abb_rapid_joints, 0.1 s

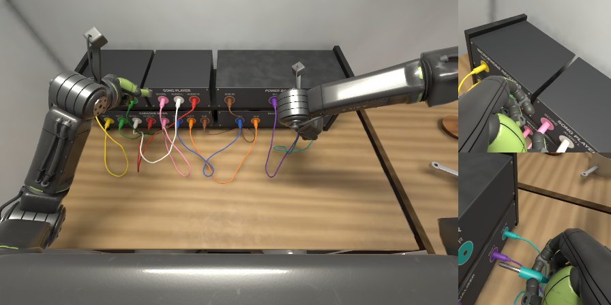R joints 101 33 -124 113 -120 87 8, 490 -212 158, 46 14 -87, -2 -99 -17, 1, tips 19 34 106, 19 55 109, 6 46 62, -11 43 55, -22 42 51. L joints 26 36 -15 126 21 -91 105, 526 239 268, 54 -52 -66, -56 -81 18, 15, tips 17 -26 107, 17 -68 108, 6 -44 74, -10 -40 66, -21 -39 59. Torso joints 446. Base. Head 0 58. Camera 91 1 640, 52 0 -85, 0 -100 0
T_ROB_R: MoveAbsJ [101.1,33.2,-124.5,112.9,-119.6,87.0,7.9], vmax, fine, tool0;
T_ROB_R: g_MoveTo 1.5;
T_ROB_R: Set_thumb [18.7,33.8,106.4];
T_ROB_R: Set_index [18.6,55.1,108.6];
T_ROB_R: Set_middle [6.3,45.6,62.2];
T_ROB_R: Set_ring [-10.5,42.9,55.3];
T_ROB_R: Set_little [-22.1,42.1,50.6];
T_ROB_L: MoveAbsJ [26.3,36.4,-15.0,125.7,21.1,-91.3,104.9], vmax, fine, tool0;
T_ROB_L: g_MoveTo 14.9;
T_ROB_L: Set_thumb [17.3,-26.0,106.7];
T_ROB_L: Set_index [17.2,-67.8,108.0];
T_ROB_L: Set_middle [6.0,-43.9,73.9];
T_ROB_L: Set_ring [-10.0,-40.1,65.8];
T_ROB_L: Set_little [-21.1,-39.4,59.2];
Set_torso [445.5];
Set_base [0.0,0.0,0.0];
Set_head [0.1,58.3];

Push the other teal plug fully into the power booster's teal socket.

T_ROB_R: MoveAbsJ [100.8,31.3,-122.9,105.3,-115.0,85.6,0.9], vmax, fine, tool0;
T_ROB_R: g_MoveTo 0.0;
T_ROB_R: Set_thumb [18.9,47.0,98.3];
T_ROB_R: Set_index [22.5,37.2,96.7];
T_ROB_R: Set_middle [6.3,45.6,62.3];
T_ROB_R: Set_ring [-10.6,42.6,54.5];
T_ROB_R: Set_little [-21.5,41.4,50.9];
T_ROB_L: Set_thumb [16.8,-25.5,106.7];
T_ROB_L: Set_index [17.4,-68.2,108.1];
T_ROB_L: Set_middle [6.0,-44.0,74.1];
T_ROB_L: Set_ring [-10.0,-40.4,65.8];
T_ROB_L: Set_little [-21.5,-39.3,59.0];
Set_base [0.2,0.0,0.0];
